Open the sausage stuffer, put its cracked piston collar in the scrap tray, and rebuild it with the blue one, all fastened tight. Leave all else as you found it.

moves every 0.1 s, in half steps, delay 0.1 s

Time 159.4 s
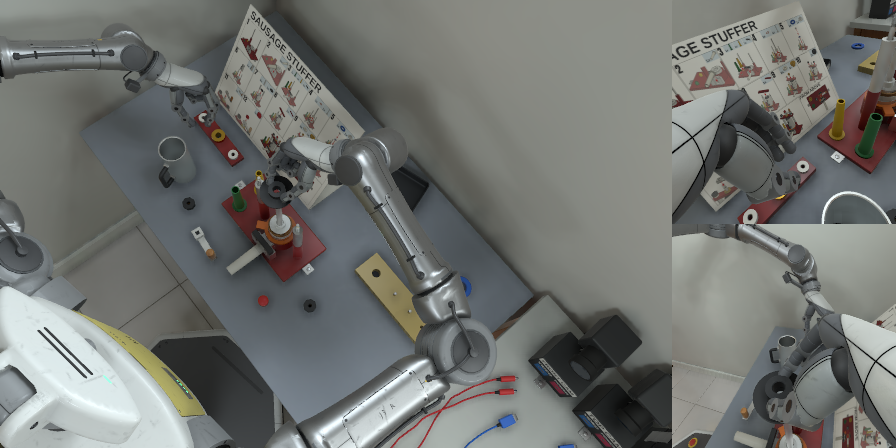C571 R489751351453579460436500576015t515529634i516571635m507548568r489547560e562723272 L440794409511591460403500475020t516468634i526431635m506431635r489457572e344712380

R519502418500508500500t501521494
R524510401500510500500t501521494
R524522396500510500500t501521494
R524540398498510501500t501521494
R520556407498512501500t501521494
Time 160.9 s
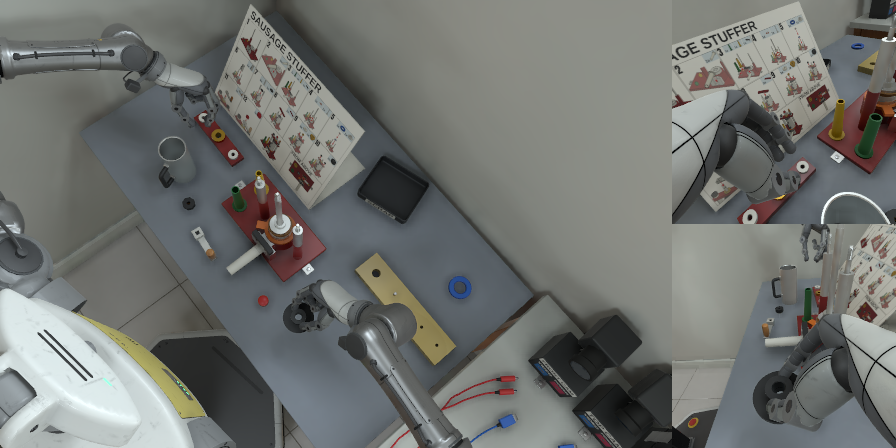C571 R501803297443579475460500592015t515528634i516571636m507548568r489547560e572741208 L440794409511591460403500475020t516468634i526431635m506431635r489457572e344712380

R511590457502510499500t501519494i503481494
R509582461500508497500t501522494i504479493e484526469
R505566475t501521494e488522486
R502552487500502500500t501521494e490522498
R500534497t500521494
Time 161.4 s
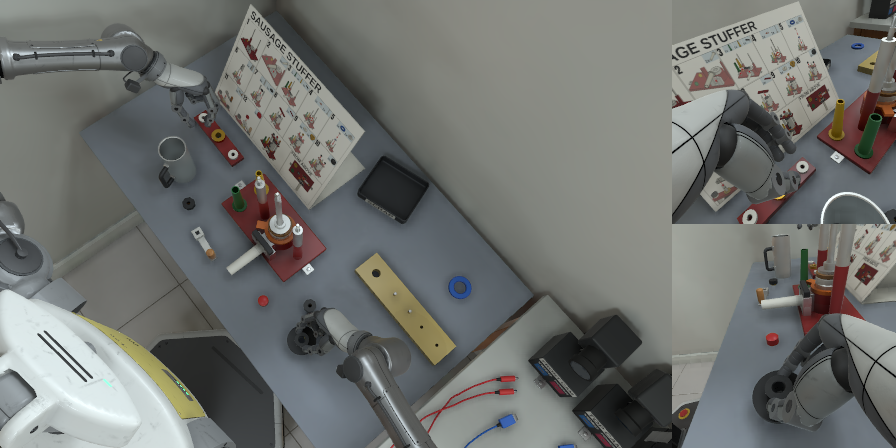C571 R504824288442579479466500594015t515529634i517571635m507548568r489547560e567750199 L440794409511591460403500475020t516468634i526431635m506431635r489457572e344712380

R500520497t500513496i501486496
R500508497t500505499i500495499
Rt500499500i500501500
hold
Rt500499500i501500500
Rt500498500i501500500
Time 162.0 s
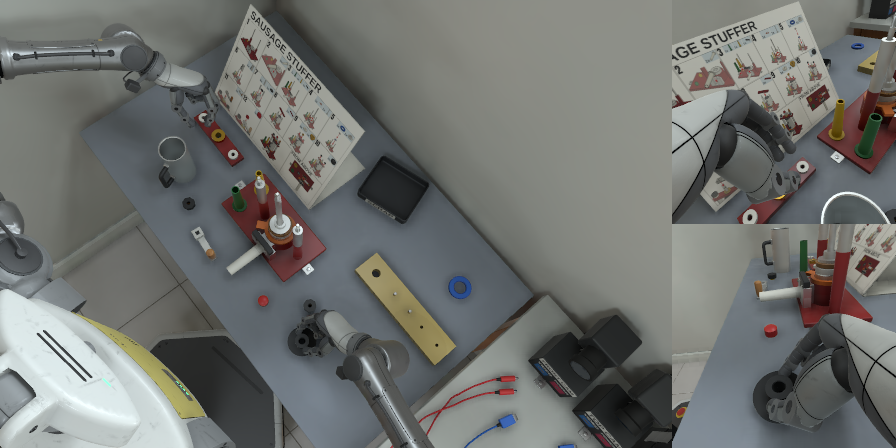C571 R504828288442579479466500594017t515528634i517574636m507548568r489547560e566753199 L440794409511591460403500475020t516468634i526431635m506431635r489457572e344712380

Rt499496500i500502500
Rt499493500i500506499m500499504r500499503
Rt499492501i499506500m500498507r500499506
Rt499492501i499504500m500498508
Rt499493501i499501500m500500507r500499506
Rm500501505r500498505
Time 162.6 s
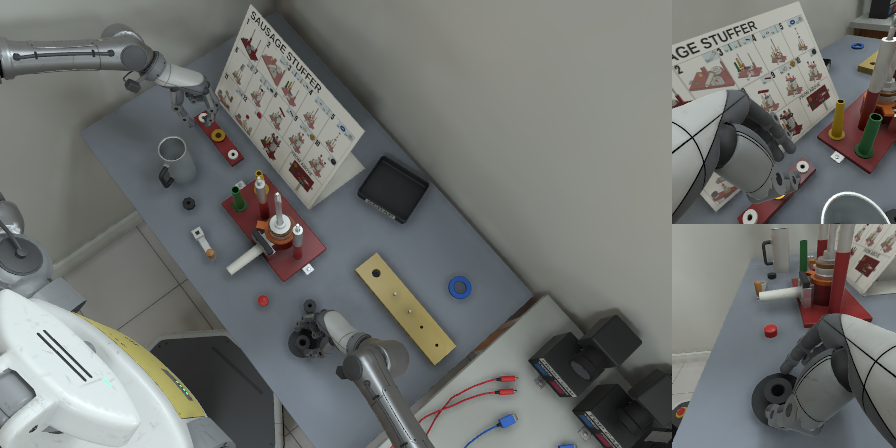C571 R504828288442579479466500594025t514522634i517580636m507546575r489546566e566753199 L440794409511591460403500475020t516468634i526431635m506431635r489457572e344712380

R499500498r500498504
R499498498m500500502
R499496496r500500501
R499496496t500499500r500500501
R499496498t500502500
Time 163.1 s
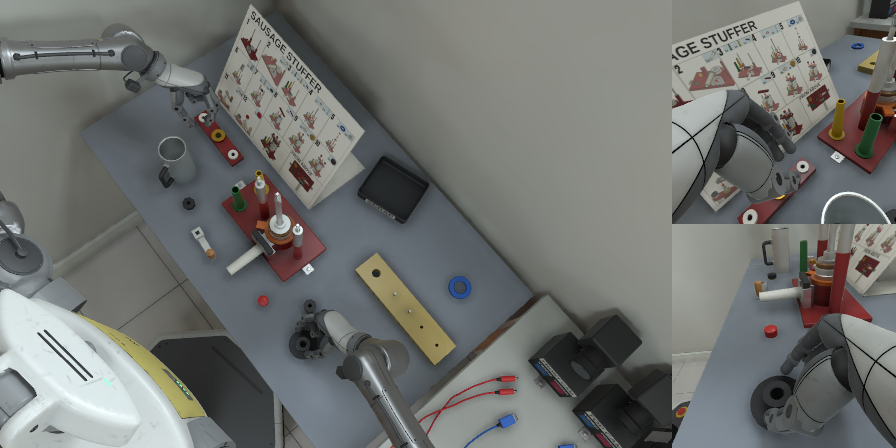C571 R504828288442579479466500594029t513518634i516580635m507547580r489544571e566752199 L440794409511591460403500475020t516468634i526431635m506431635r489457572e344712380

Rt501504500
hold
R500496497
R500484497t500502500
R500468500
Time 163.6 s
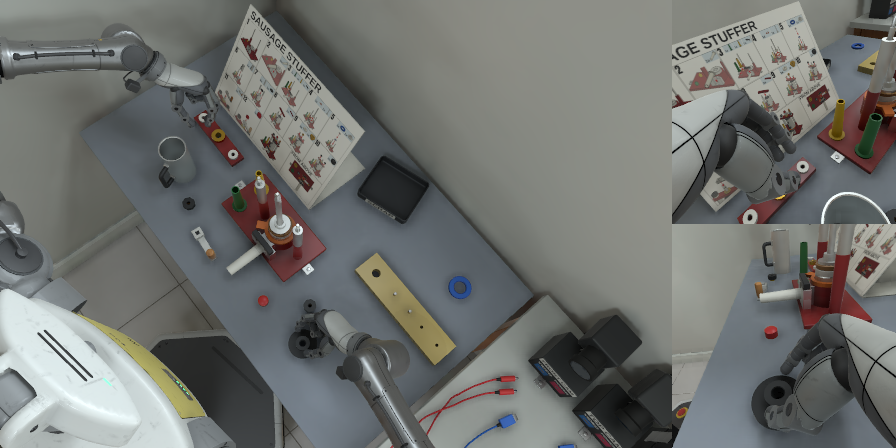C571 R504827288442579479466500594026t514521634i516580635m507547580r489543571e566752199 L440794409511591460403500475020t516468634i526431635m506431635r489457572e344712380

R503452513502498499500
R507442530500494500500t500502500i500499500
R515442558500488500500t500504499i500496499
R522446581500482500500t501511498i501490498m500500498r500500498
R526448593500480500500t500502500i500499500m500500501r500499500
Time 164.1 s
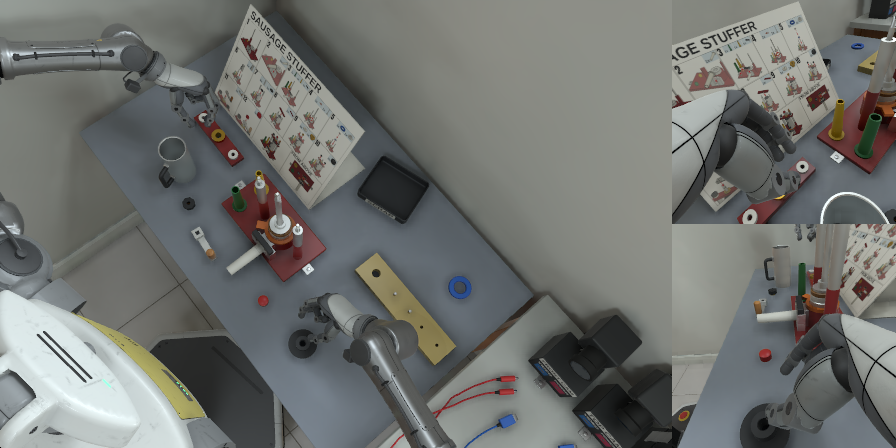C571 R506814297444579476460500592021t514525634i516577635m507547580r489543571e569747205 L440794409511591460403500475020t516468634i526431635m506431635r489457572e344712380

R528448595500480500500t499497501m500500501r500500501
R525448594500480500500t499494501r500500501
R525448594500480500500
R526448593502480499500e491482616
R524450593502480499500e483478616
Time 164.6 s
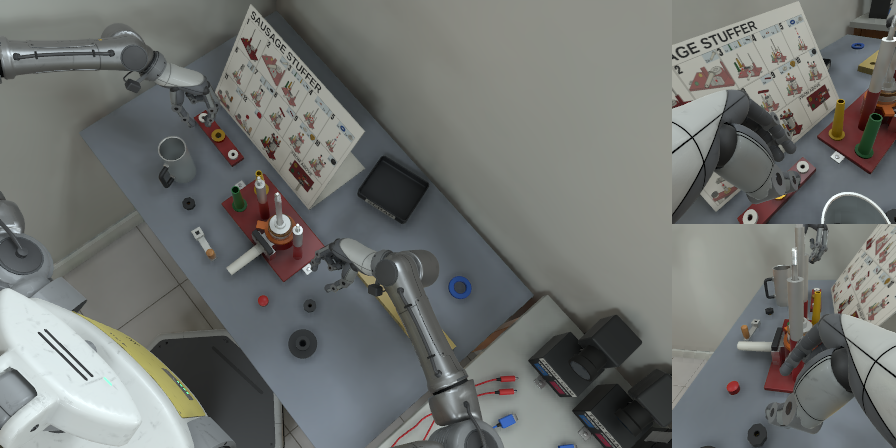C571 R514801322449579465444500583022t514524634i517577635m507547580r489543571e570746232 L440794409511591460403500475020t516468634i526431635m506431635r489457572e344712380

R511458587500484500500e475482610
R493470582500488500500
R465486579
R444496579
R436502576
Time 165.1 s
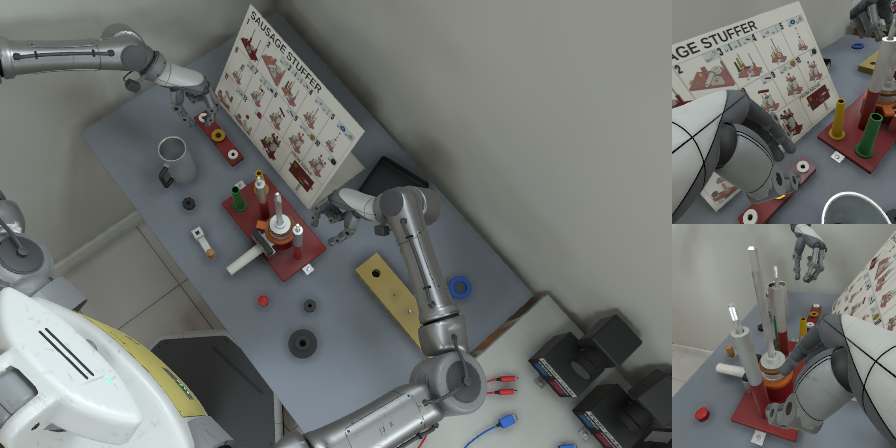C571 R512793346453578460435500576022t514523634i517577635m507547580r489543571e563742260 L440794409511591460403500475020t516468634i526431635m506431635r489457572e344712380

R436506567e451502575
R441512542
R448516516
R458518491
R472514482
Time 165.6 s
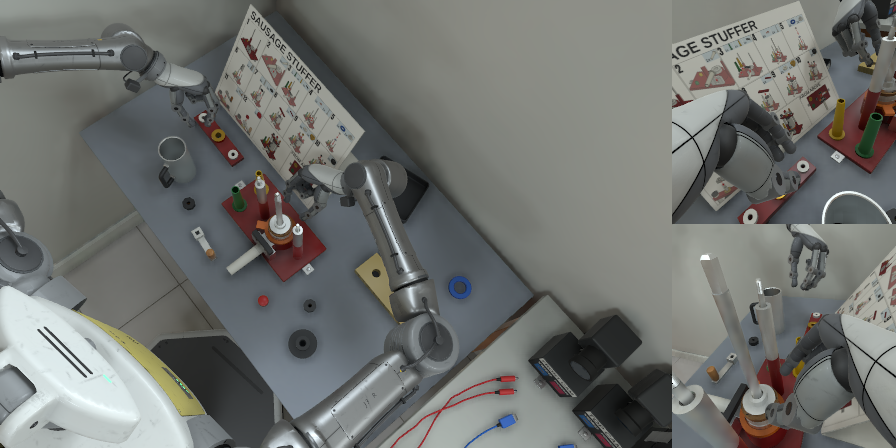C571 R496796358453579459435500576022t514523634i517577635m507547580r489543571e553744275 L440794409511591460403500475020t516468634i526431635m506431635r489457572e344712380

R487508485
hold
R499500496
hold
R499500496
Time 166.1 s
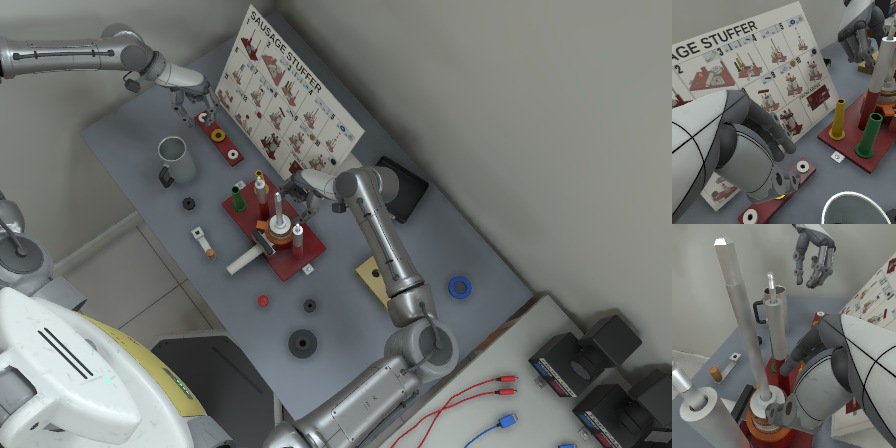C571 R493798356453579460435500576022t514523634i517577635m507547580r489543571e554746274 L440794409511591460403500475020t516468634i526431635m506431635r489457572e344712380

R495508494
R488518489
R486526486
R484528485
R484524485
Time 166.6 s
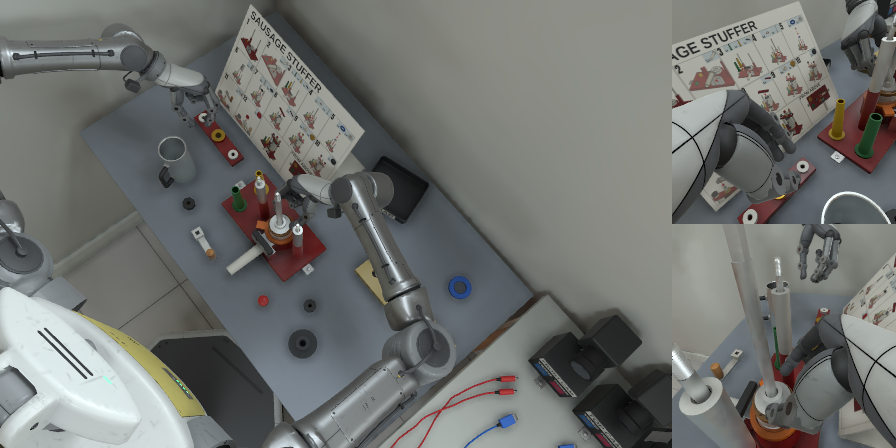C571 R491802354453579460435500576022t514523634i517577635m507547580r489543571e553748273 L440794409511591460403500475020t516468634i526431635m506431635r489457572e344712380

R488518486
R495508491
R499502496
hold
Rt501503500i500499500
Rt501506500i500496500
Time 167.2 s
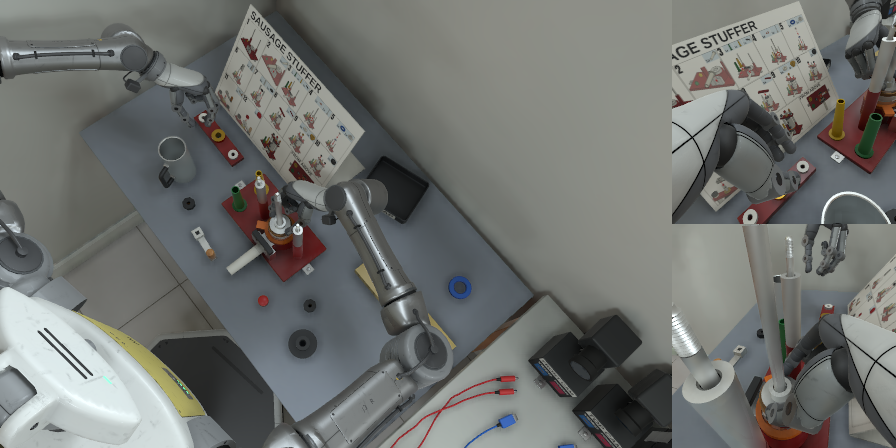C571 R489806353453579460435500576022t514523634i517577635m507547580r489543571e552751271 L440794409511591460403500475020t516468634i526431635m506431635r489457572e344712380

hold
Rt501505500i500496500
Rt501504500i500499500
Rt500501500i499501500
Rt500504499i500495499m500500499r500500499
Rt501507498i501492498m500500497r500500497
R500496497t500507498m500500496
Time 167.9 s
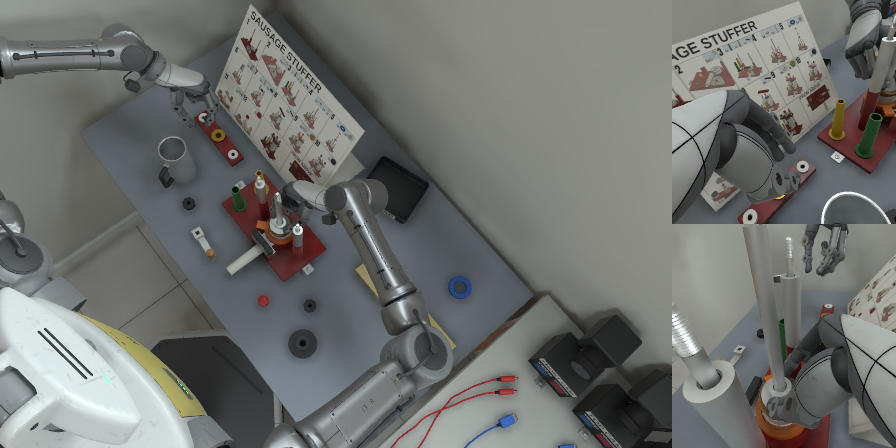C571 R489806353453579460435500576015t515530634i516575635m507547580r489543571e552751271 L440794409511591460403500475020t516468634i526431635m506431635r489457572e344712380

R500486497t500507498r500500497
R500470497t501508498i501492498m500500497r500500497e506480508
R500450497t501508498m500500497r500500497
R499434498t501509498i501491498m500500497r500500497
R500426497t501511498i501489498m500500497r500501497
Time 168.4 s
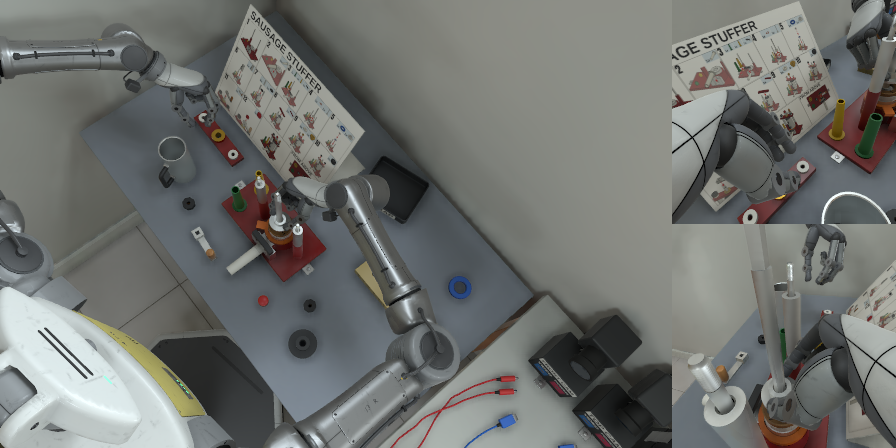C571 R489799353453579460435500576015t515529634i517574635m507547574r489543566e554747271 L440794409511591460403500475020t516468634i526431635m506431635r489457572e344712380

R500424497t501512497i501488497m500500497r500501497
R499422496t501514496i501486496m500500497r500501497
R499422496t501516496i502484496m500500497e512458508
R500422497t501517495m500501497r500501498e511456509
R499422498t501517495e508458509
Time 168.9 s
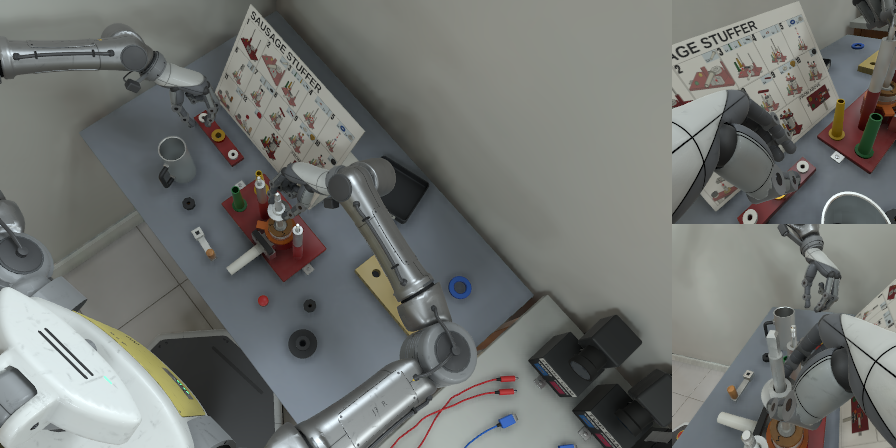C571 R489779352453579460435500576015t515529634i516574635m507547570r489545562e559737271 L440794409511591460403500475020t516468634i526431635m506431635r489457572e344712380

R500422497t501517495i502483495r500502499
R499424496t501517495m500501499
R500426497t501517495i502483495
R500432497t501517495
R500444497t501517495
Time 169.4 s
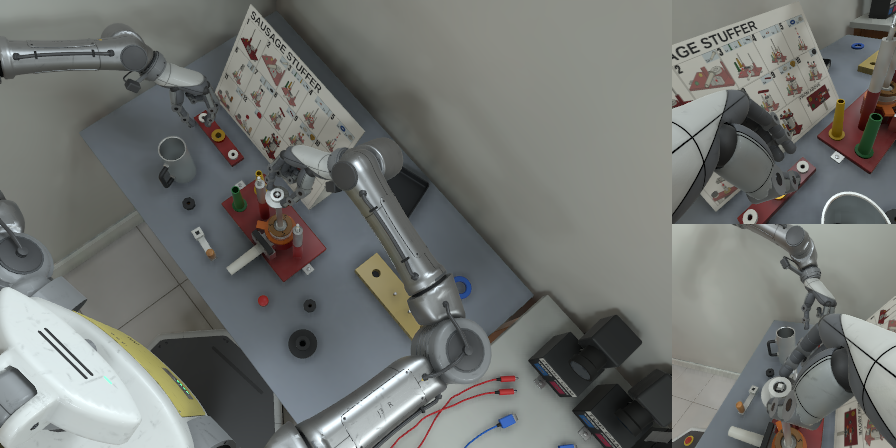C571 R489759353453579460435500576016t515529634i516574635m507549568r489547560e561727272 L440794409511591460403500475020t516468634i526431635m506431635r489457572e344712380

R500462497t501517495
R500478497t501517495
Rt501517495
Rt501517495
Rt501517495
R500498494t501517495 L500494497t500499500i500502500m500501500
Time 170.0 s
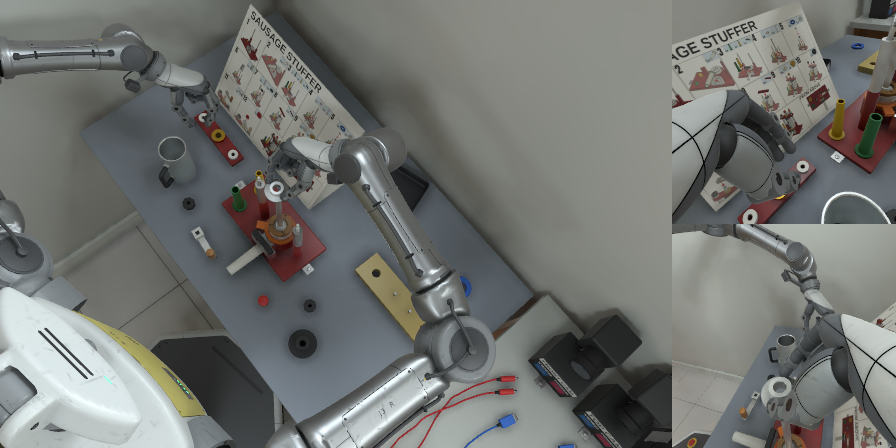C571 R489752353453579460435500576016t515529634i516574635m507549568r489547560e562722273 L440794409511591460403500475020t516468634i526431635m506431635r489457572e344712380

R508498485t501517495 L500482497t501496500i500505500m500505500
R519498470t501517495e515496477 L500464497503502500500i500505500
R535500449500502500500t501517495e528496453 L500438497504502502500t501496500i500505500m500505500
R547502429500504500500t501517495e537502429 L502414496506502500500t500497500i500505500m500505500
R555510417500506500500t501517495e540506414 L502398493506504500500t500497500i500505500m500505500
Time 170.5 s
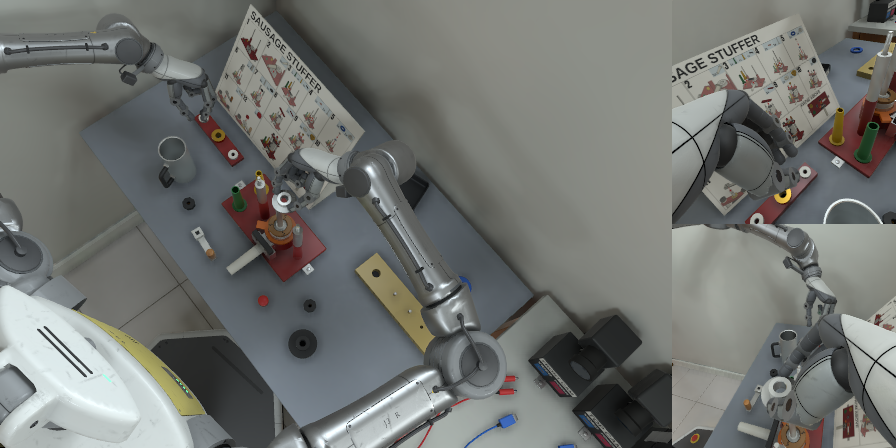C571 R494753345453579461436500577016t515529634i516574635m507549568r489547560e565722267 L440785409510592461403500476010t516463634i526437636m506437635r489457572e343708379

R560522413500506500500t501517495 L502390493506506500500t500497501i500506500m500505500
R558540417500506500500t501517495 L505388490505506503500t501497501i500506500m500505500
R553556423498506501500t501517495 L511390482505504503500t501496500m500505500
R548572433498504501500t501517495 L528400465507504502500t501494500
R542582441500504500500t501517495 L544414450508506501500t500496499i499502499m500501499
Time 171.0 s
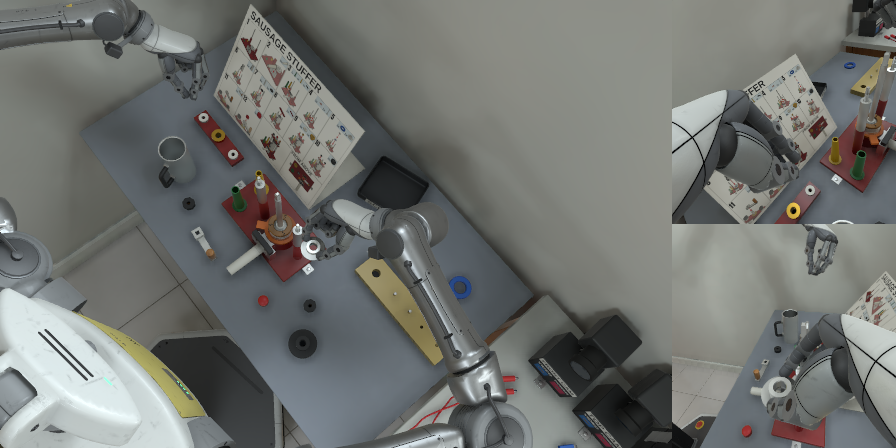C571 R509763324450579464441500581016t515529634i516574635m507549568r489547560e574726241 L441757407507594467402500479000t517459635i526445636m506445635r489457572e339696376

R534590450499506498500t501517495e500534445 L558438432507506502500t501491497i499504498m500503498r500499498e519484510
R531596456499506498500t501517495e497534453 L566458420506506500500t501487495i498506497m500506497r500500497e530492517
R528598458500504500500t501517495e493538458 L571478414506506500500t501486495i498507497r500500497
R527598461500504500500t501517495 L572492412506506500500t500496499i499502499m500501500r500500497
R526598462500506500500t501517495 L572498412506504500500t500498499r500500497
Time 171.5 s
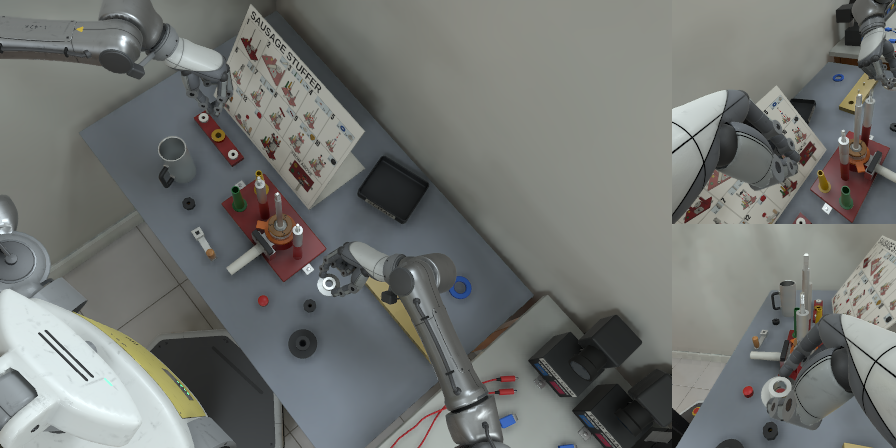C571 R517788312448579466445500583016t515529634i516574635m507549568r489547560e574736225 L458745388504596473401500485000t518454634i526445635m507447634r489457569e344692378

R524598461502506499500t501517495 L572498412506504498500r500500497
R526598460500506497500t501517495 L572498412506504498500r500499498
R526596460t501517495 L572498412506504500500
R523590465500504500500t501517495e484534482 L571500414506504500500
R519580470500504500500t501517495 L568500419504504499500
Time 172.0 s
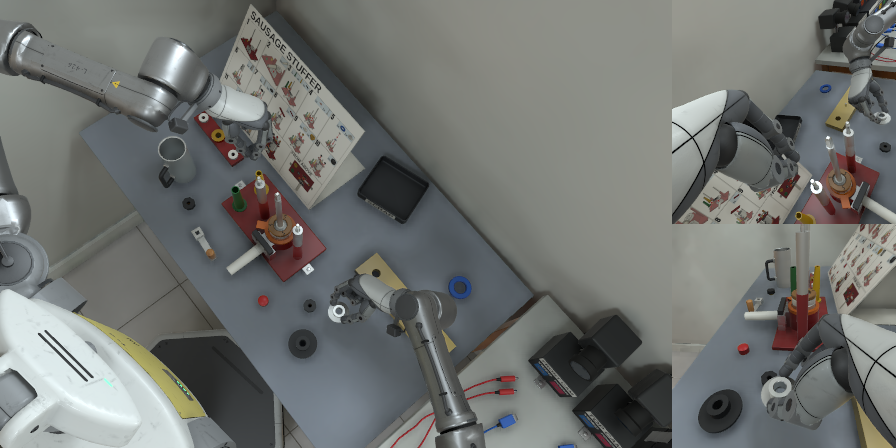C571 R524815302447579468449500586016t515529634i516574635m507549568r489547560e570747216 L477745365502598478401500489000t518456634i525445635m507447635r489456565e361697387

R513564481t501517495 L555504432504504499500
R505550490500502497500t501517495 L538512449504504499500
R500532497t501517495 L519528470504502499500e538520507
R497520497t501517495 L507544486503502500500e518528506
Rt501512497i502488497m500499503r500499502 L499548496
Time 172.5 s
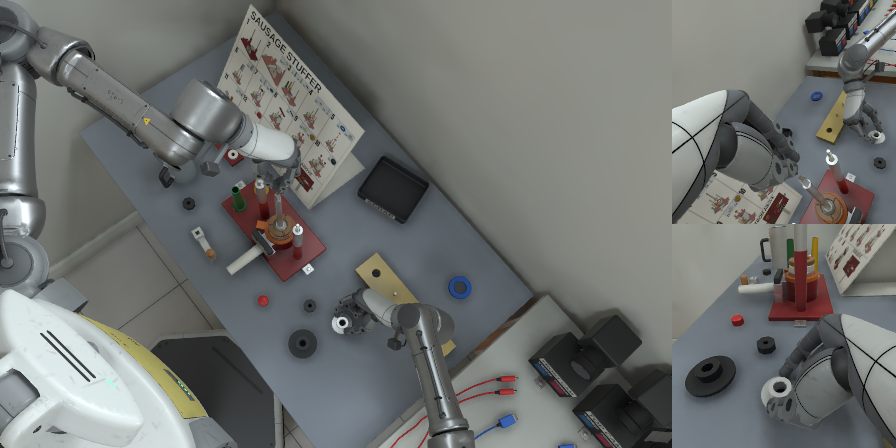C571 R527830299446579470451500587016t515529634i516574635m507549568r489547560e567755214 L489750352501598483400500491000t518456634i525445635m507447635r489456565e379703392

Rt500502499i501497499m500498508r500499506 L497542500
Rt499495500i500503500m500499508r500497509 L497532500
R500496500t499494500i499504500m500500507 L499520498
R500494500t499494500i499505500m499500506r500499505 L499510498
R499492498i499502500m500499504r500500503 Lt500494498i499506499m500502499r500500501
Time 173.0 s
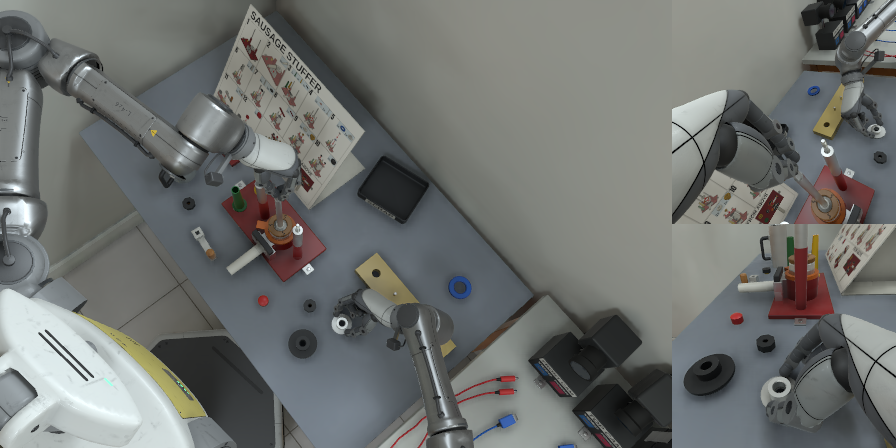C571 R527830299447579470451500587021t514525634i516577635m507547577r489544569e567755214 L489758352501598483400500492000t518456634i525445635m507446635r489456565e380710392

Rt500499500m500500502 Lt500493498
Lt500493498
Rm500501501 L497506500500500500500t500493498
Lt500493498
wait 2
R498498501
hold
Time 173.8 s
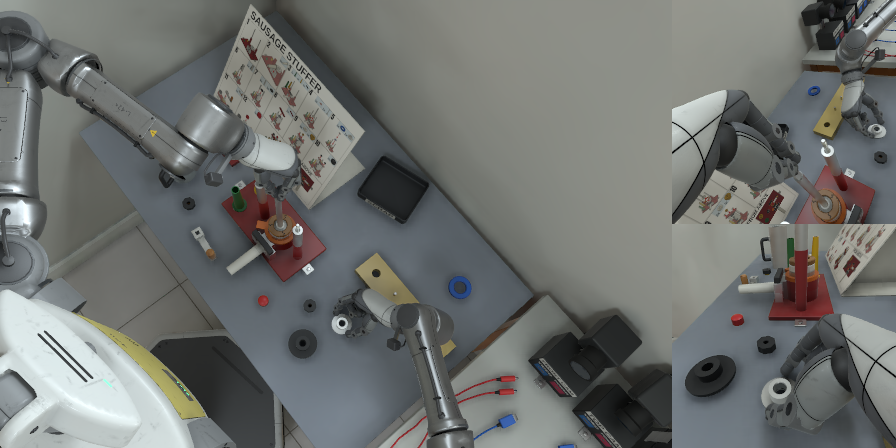C571 R527829299447579470451500587024t514523634i516578635m507547580r489544572e567755214 L489758352501599483400500492000t518456634i526447636m507446635r489455566e380710392

hold
R497498500
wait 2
R499484498
R498468501
R498450513500498500500
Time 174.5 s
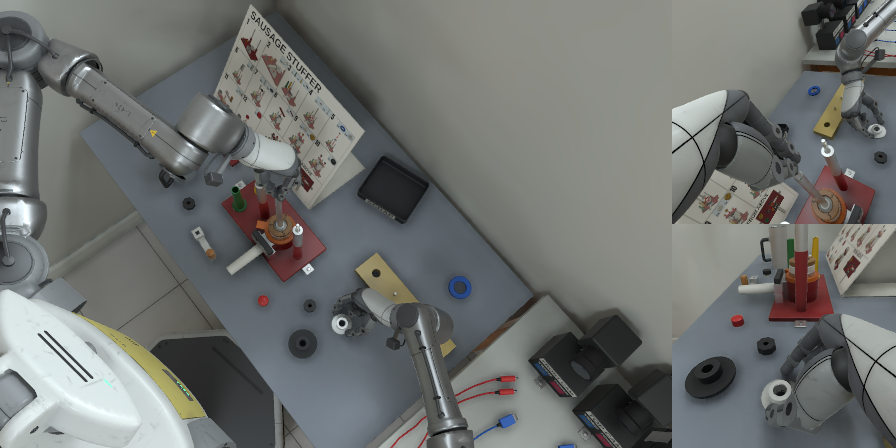C571 R526828299447579470451500587024t514523634i516578635m507547580r489544572e567754214 L489758352501599483400500492000t518456634i526447636m507446635r489455566e380710392

R493440529500496500500t500498500i501502500
R486440554500492500500t499495500i500505500
R481444576500488500500t499492500i500508500e505488583
R479446589500486500500t499490500i500510500e500488599
R475444592500486500500t499492500i500508500e493490603
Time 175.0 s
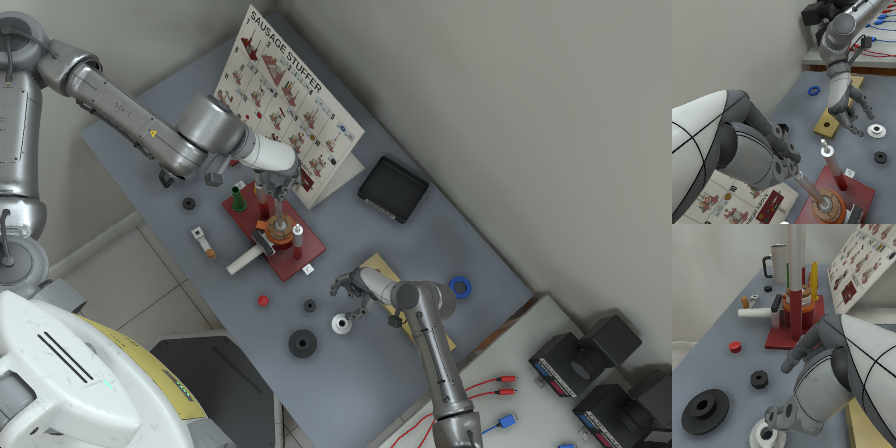C571 R524814310449579467446500584030t513519634i516583635m507547581r489544572e569749224 L489758352501599483400500492000t518456634i526447636m507446635r489455566e380710392

R475444592500488500500e487488605
R477446590500488500500e482484605
R470454591500490500500e474486606 L497506497
R459464590501492502500e466490602
R445482586
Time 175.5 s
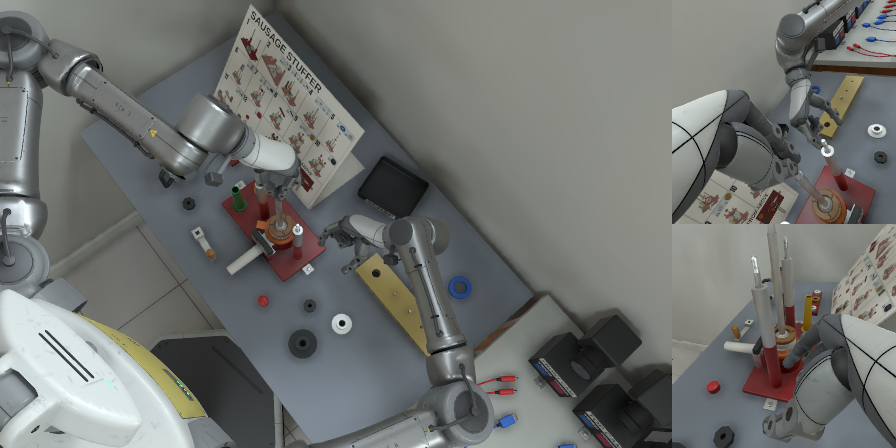C571 R518801335453579461437501577042t512511634i516591635m507547581r489544572e566745251 L489758352501599483400500492000t518456634i526447636m507446635r489455566e380710392

R437496583502498499500
R433502575
R438504566
R443512538
R449516511e480510520
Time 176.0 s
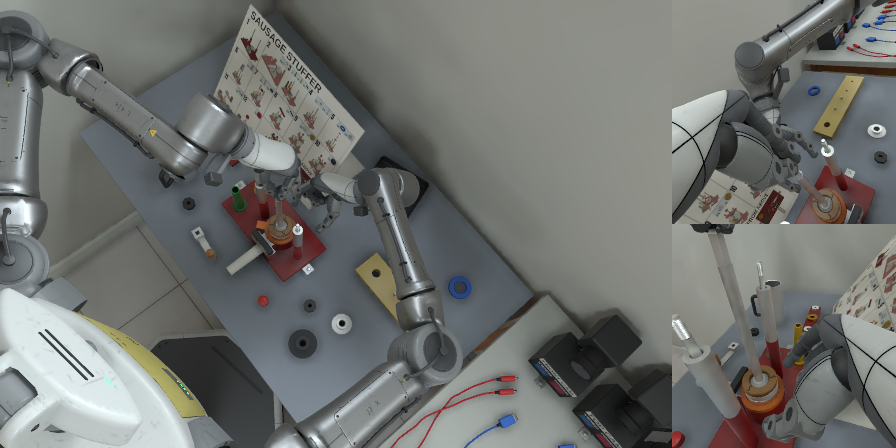C571 R502799356454579459434500575042t512511634i516591635m507547581r489544572e554746273 L489758352502599483400500492000t518455634i526447636m507446635r489455566e380710392

R461518491e493510501
R473514484
R487508485 Lt500493498
R496502493 Lt500493498
Lt500493498
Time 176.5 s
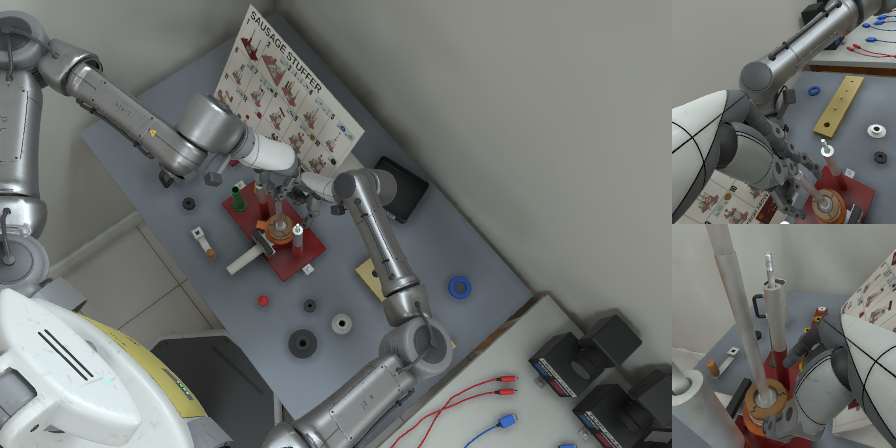C571 R493803356454579460435500576042t512511634i516591635m507547581r489544572e552748274 L489758352502599483400500492000t518455634i526447636m507446635r489455566e380710392

Lt500494498
Lt500494498
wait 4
R496510493
R491520487
R486526483
